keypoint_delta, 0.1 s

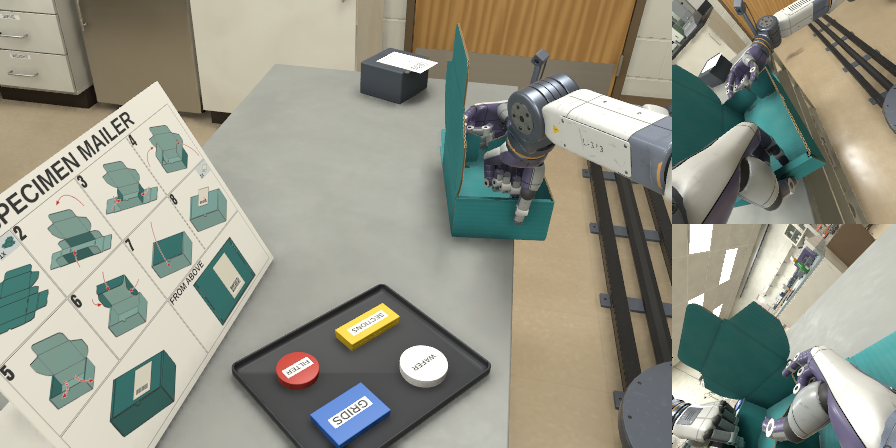R 271 521 1039, -23 -3 -97, -97 4 23, 41, tips 16 8 125, 17 85 125, 6 44 73, -10 40 65, -21 39 59. L 279 548 825, -1 99 -14, -3 -14 -99, 6, tips 15 -32 123, 16 -61 123, 6 -45 63, -10 -43 56, -22 -41 51. Base. Camera 1374, 0 57 82, 100 0 0

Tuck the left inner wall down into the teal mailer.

R498505499505499500496501502t499500500i498501500m500500499r500500500l500500500 L497509497502501502502499489t504475489i505525489m500500500r500500500l501501501 B500500500
